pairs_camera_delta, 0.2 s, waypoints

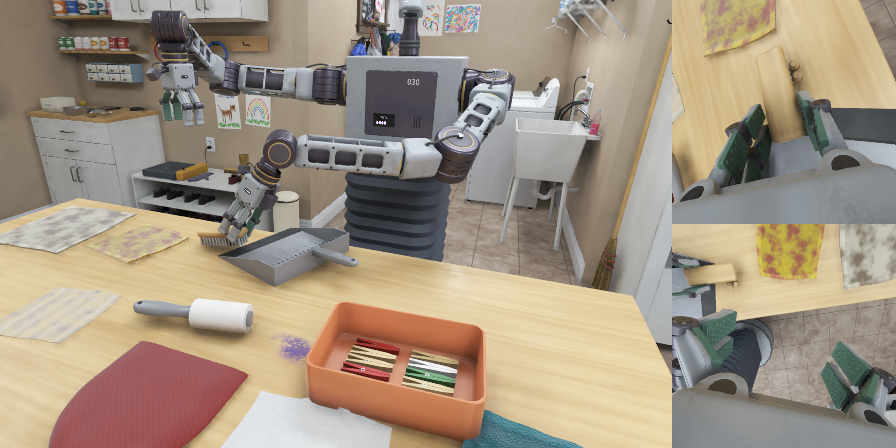R -404 -268 1111, -1 92 39, -69 -29 67, 112. L -241 11 1017, -51 78 37, 40 -16 90, 45. Camera 464, 1 -92 -38

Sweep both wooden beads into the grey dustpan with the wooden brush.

R: position x=+0 y=+0 z=+0 grip=+1 | L: position x=-3 y=-15 z=+9 rotation rx=-0.3 ry=-6.3 rz=-1.7 grip=-9
